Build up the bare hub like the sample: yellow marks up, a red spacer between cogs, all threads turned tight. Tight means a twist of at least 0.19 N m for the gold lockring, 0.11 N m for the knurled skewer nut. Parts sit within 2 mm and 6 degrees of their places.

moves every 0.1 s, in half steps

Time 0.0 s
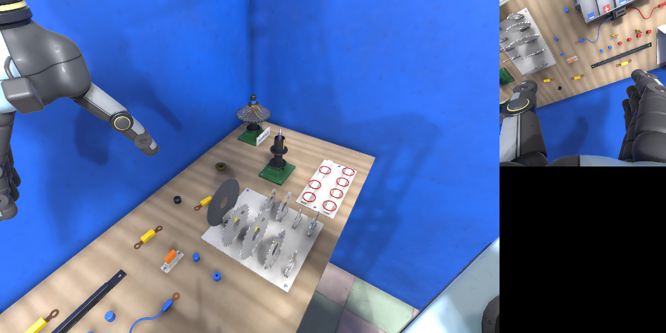C541 R441554319500600500415500448152t500408676i530590678m500590678r470590678e541432295

hold
R500496500
R500490500e500492500
R500482500e500480500
R500472500e500470500
R502464501e500462500
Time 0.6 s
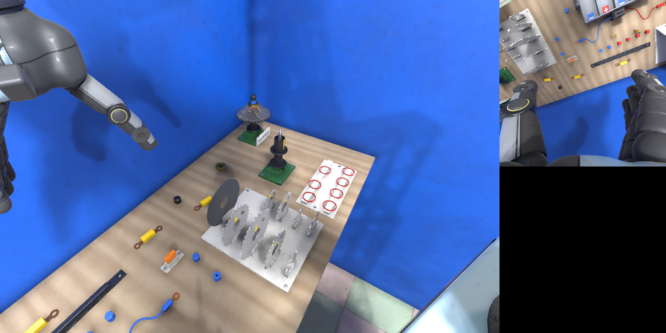C541 R441551319500600500415500448152t500408676i530590678m500590678r470590678e541428295

R500456500e500458500
R500448500e502454499
R500446500e503454497
R502450501e502454499
R500456500e500456500
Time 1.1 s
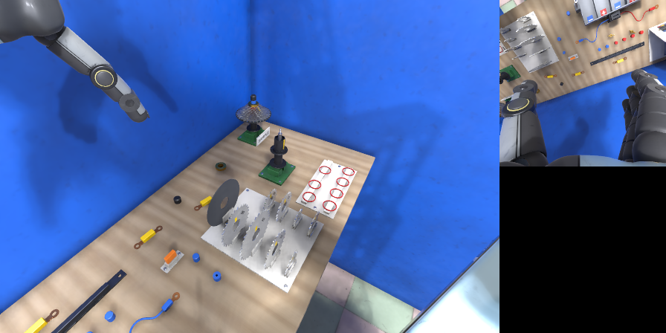C541 R441538319500600500415500448152t500408676i530590678m500590678r470590678e542417294

R500458500e500456500
R500456500e500456500
R502454501e502456501
R500456500e500456500
R500456500e500456500
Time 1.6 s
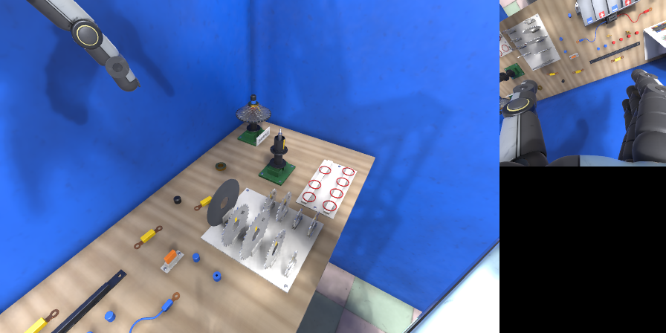C541 R441526319500600500415500448152t500408676i530590678m500590678r470590678e542406294

R500458500e500456500
R500458500e500458500
R500460500e500458500
R500456500e500458500
R502458501e500456500
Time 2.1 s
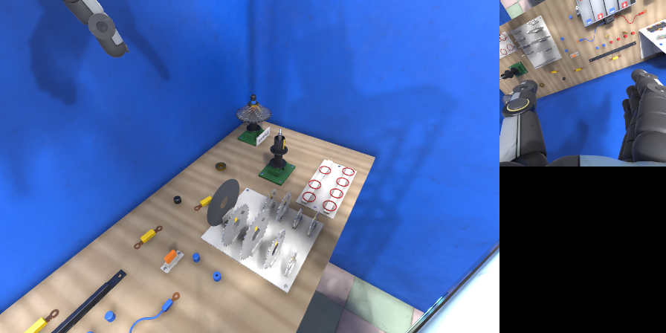C541 R441515319500600500415500448152t500408676i530590678m500590678r470590678e542395294

R502456501e500456500
R500456500e500456500
R500454500e500456500
R500456500e500456500
R500458500e500456500
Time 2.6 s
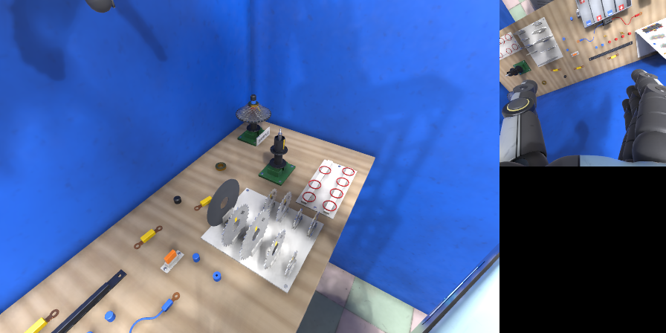C541 R441504319500600500415500448152t500408676i530590678m500590678r470590678e542383294

R500458500e500456500
R500456500e500456500
R502456501e500456500
R502456501e500456500
R500456500e499456502
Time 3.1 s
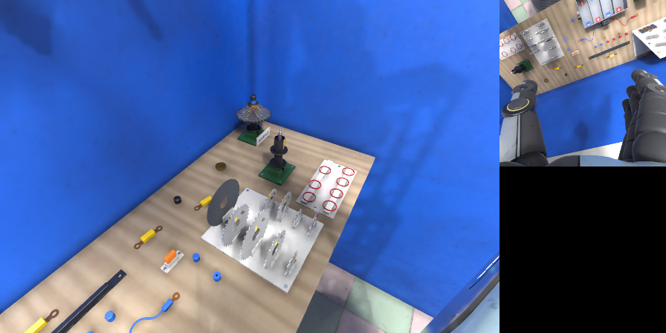C541 R441493319500600500415500448152t500408676i530590678m500590678r470590678e542372294

R500462500e497458503
R500470500e496460505
R500480500e497472503
R500488500
hold
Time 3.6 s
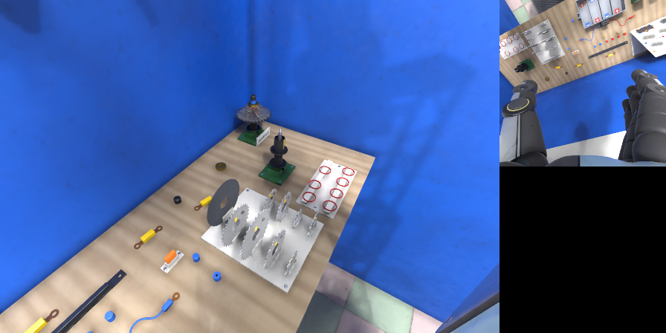C541 R441486319500600500415500448152t500408676i530590678m500590678r470590678e541364295

hold
hold
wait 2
Ri500507497r500507497
Ri500517491r500517491
Ri500523487r500523487
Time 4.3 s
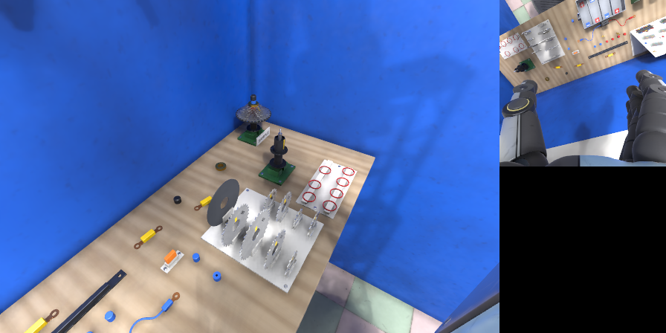C541 R441486319500600500415500448152t500408676i530600673m500590678r470600673e541364295

Ri500522486r500522486
Ri500516489r500516489
Ri500511492r500511492
Ri500507495r500507495
Ri500505496r500505496
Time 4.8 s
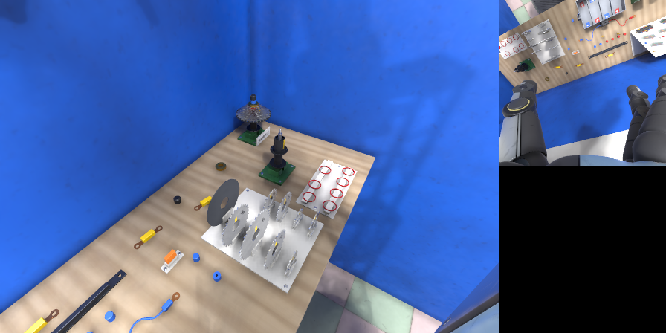C541 R441486319500600500415500448152t500407676i530623658m500590678r470623658e541364295

R504504501t500502500m500498500
R508518507t500503501i500501499m500496501r500501499
R516538515500498500500t500508503i500496504m500488504r500496504
R528564525499494502500t500501500i500501500m500499500r500501500
R538586534501490502500t500505502i500497502m500493502r500497502
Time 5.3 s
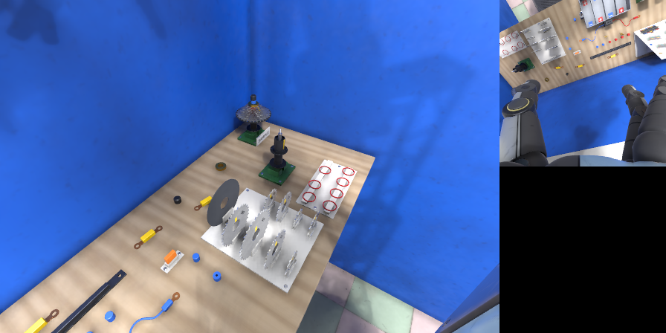C541 R445496322499600500416499445148t500412677i530624658m500583680r470624658e541365297

R545602538503484503500t500497498i500502498m500505497r500502498
R548608541505480506500m500505498
R550612542505478506500t500497498i500503497m500506498r500503497
R550612542505478506500i500505496r500505496
R550612542505478506500
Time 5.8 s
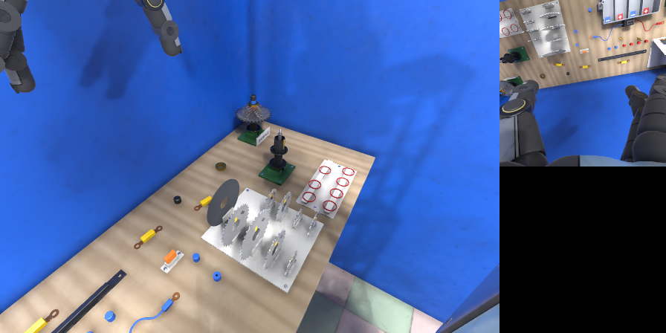C541 R458525333495600502428498431152t500410676i530621660m500588678r470621660e537370309

R550612542507480506500
R550612542507484506500
R548612541507486506500
R548612541505486506500
R548612541507488504500
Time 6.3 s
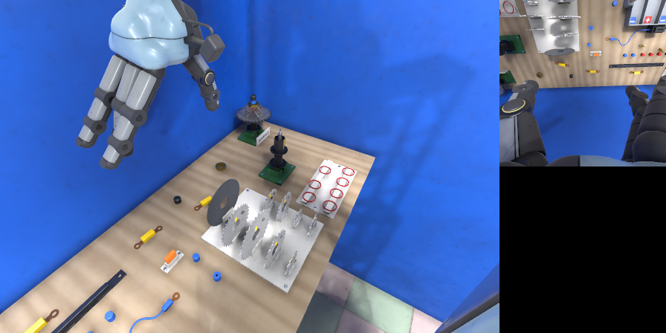C541 R470554344490599505439498421152t500410676i530623658m500588678r470623658e529381323

R550612542507490504500
R548612541507492506500
R548612543507492506500
R550612544507494504500
R544606540505496504500
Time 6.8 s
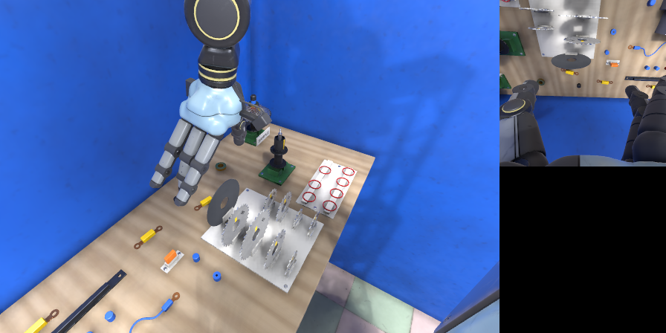C541 R482583355485599509444499417152t500410676i530623658m500588678r470623658e509399331

R537598538
R530586534504500501500
R522572525
R507552512
R500536506
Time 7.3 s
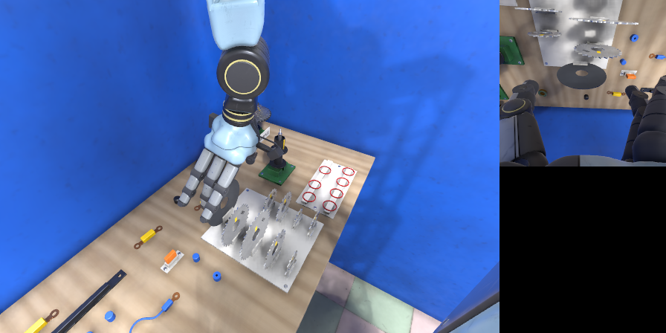C541 R487602361484598510445500417152t500410676i530623658m500588678r470623658e496419337

R499518504
hold
hold
hold
hold
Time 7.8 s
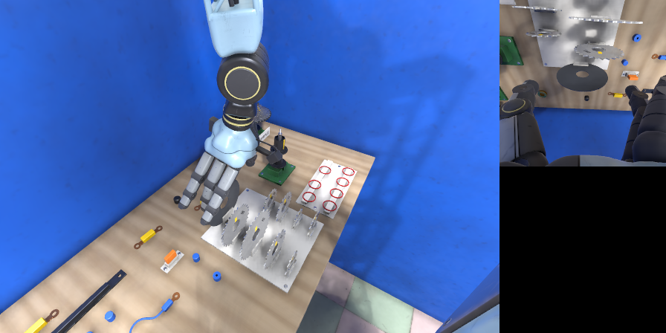C541 R487604362485598511445500417152t500410676i530623658m500588678r470623658e494422337

R494514505
R488530507
R485546508
R483552508498500499500
R486554506
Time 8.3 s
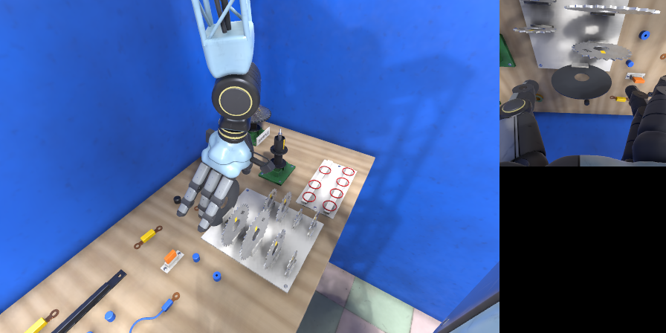C541 R484613363485598510444500417152t500410676i530623658m500588678r470623658e491430339

R487552509
R488552507501500498500
R490550505
R493540504
R497528503
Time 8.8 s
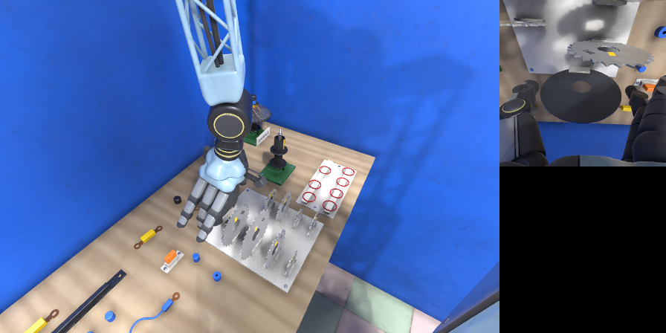C541 R481626365486599510444500417152t500410676i530623658m500588678r470623658e487443341

R500514500
hold
R500500500
hold
Rt500502500i500501499m500499500r500501499
R500500500t500506500m500495500
R500502500t500509500m500492500
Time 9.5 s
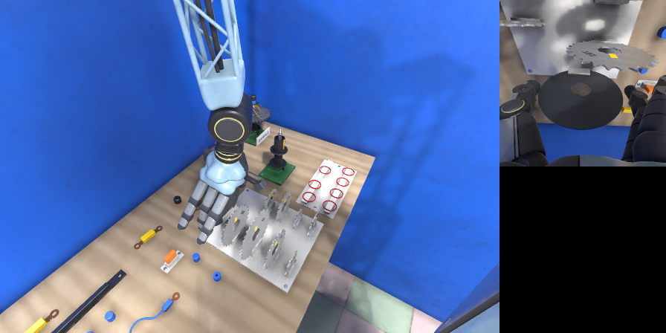C541 R481627365486599510444500417147t500414676i530623659m500585678r470623659e486445341

Rt500511500m500490500
Rt500510500i500502498m500490500r500502498
Rt500499501m500498501
Rt500501502i500499501m500492503r500499501
Rt500504503i500495504m500488504r500495504
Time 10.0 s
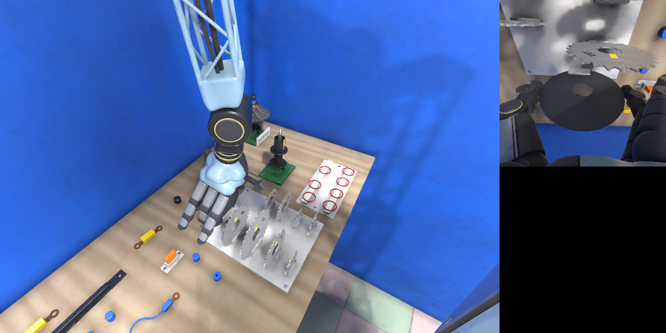C541 R481627365486599510444500417136t500418677i530621660m500578679r470621660e486445341

Rt500506502i500491507r500491507
Rt500508501i500491507m500489501r500491507
Rt500508501i500492506r500492506
Ri500492505r500492505
Ri500494504m500489502r500494504
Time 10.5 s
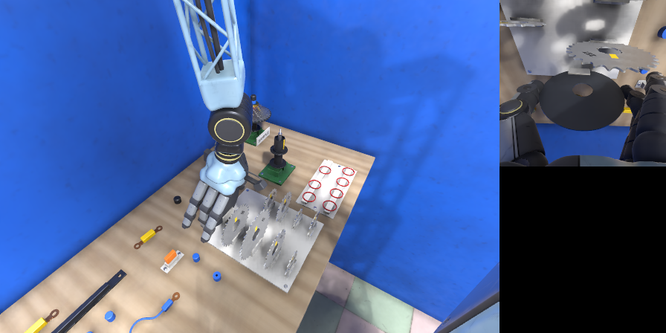C541 R481627365486599510444500417135t500420677i530608670m500578678r470608670e486445341

Ri500495503r500495503
Ri500494503r500495503
hold
hold
R502482501t500511502i500496502m500481503r500498501
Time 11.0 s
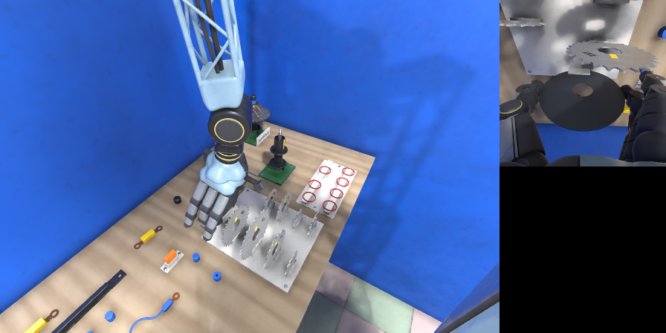C541 R481627365486599510444500417135t500420676i530601673m500578679r470603673e486445341

R503462505499502502500t500513503i500495502m500478503r500498501
R514444517501512502500t500514503m500477503r500498501
R528438527503524503500i500496502r500498501
R530448534509540505500r500498501
R528464533513554506500i500498501r500498501
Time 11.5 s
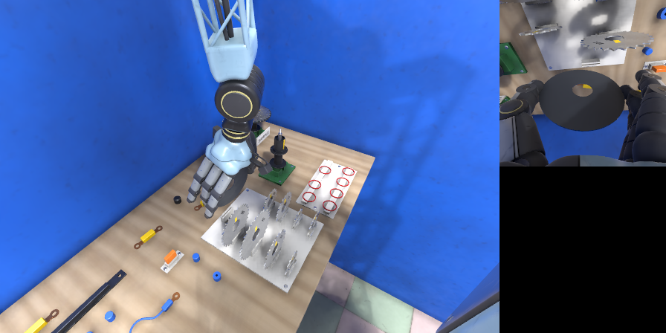C541 R487614371485598517428501431134t500420677i530596676m500577679r470600674e490433340

R525478528514562508500
R523482528516564509500
R526486526515564513500
R524488526515562519500e481510480
R526490526513558527500e502508509
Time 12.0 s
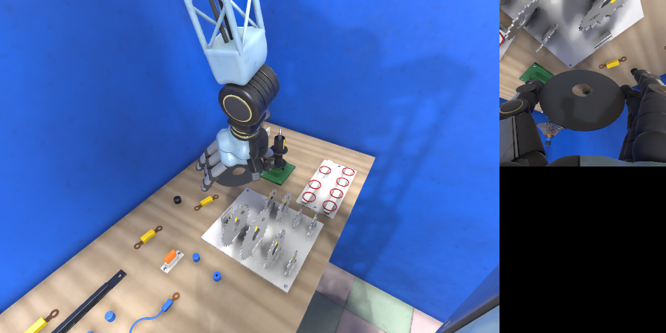C541 R493610378488593536402495480134t500420677i530594677m500577679r470599675e482434330

R528490527512556531500e517506528
R528488527508554536500e541502554
R524488524505550541500e557500569
R524488526501544546500e559506569
R524490524499542548500e565512571
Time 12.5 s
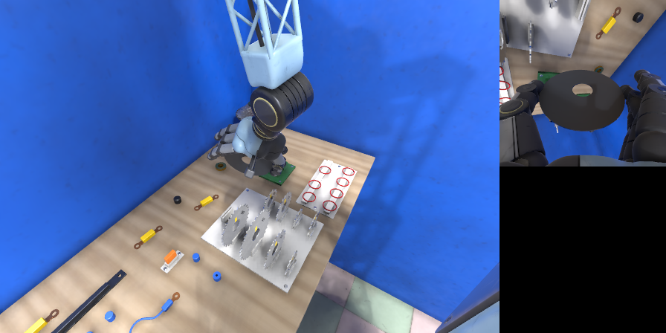C541 R499607385476585548411461524134t500420677i530594677m500577679r470599675e492434343

R523490521495540551500e563518569
R523490521493538552500e548526556
R523492521489532553500e536532546
R521494521487530552500e540536547
R521494521487528550500e569532564
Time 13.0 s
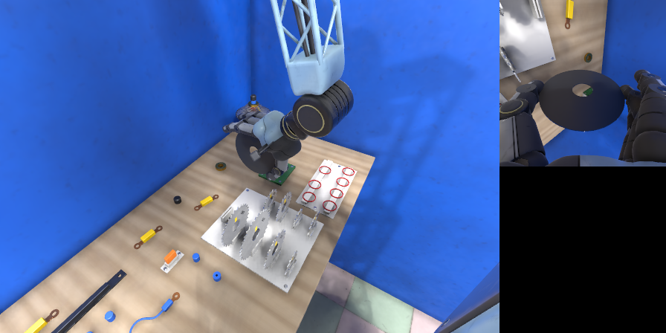C541 R504604391456573552449432552134t500420677i530594676m500577679r470599675e505441357

R521492521485526550500e598528577
R521492521483524551500
R521492521482522553500
R521494521480522553500
R523494521478520554500
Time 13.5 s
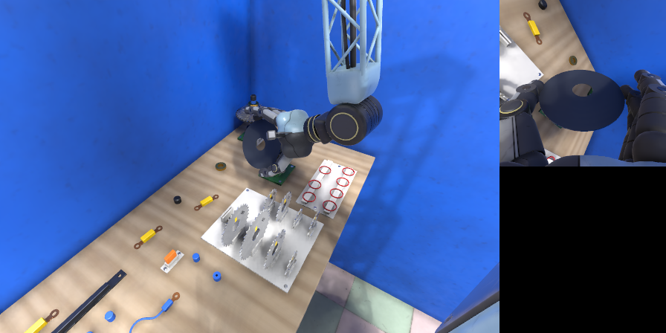C541 R509602396438557554495429570134t500420677i530594676m500577679r470599675e532448375

R522492523475520557500
R524492524472518559500e625546543
R524492524470518558500e621550534
R522494523468516557500e617552526
R524492526469514557500
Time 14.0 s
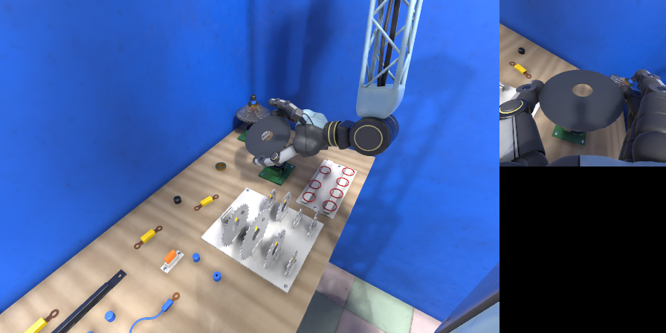C541 R514599403424536554539459582134t500420677i530594676m500577679r470599675e564460386

R527492529469512556500
R530496534468512553500
R537504544469510547500
R542516550477506537500
R534540539488504519500
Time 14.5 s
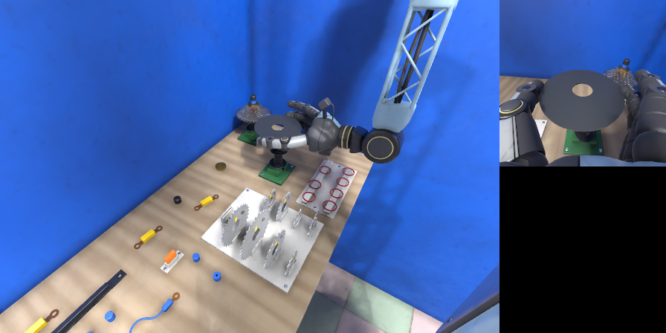C541 R523600413418517554555499584134t500420677i530594676m500577679r470599675e588472387

R519554522
R506550508
R502534501
R501518498
R500506500500500500500
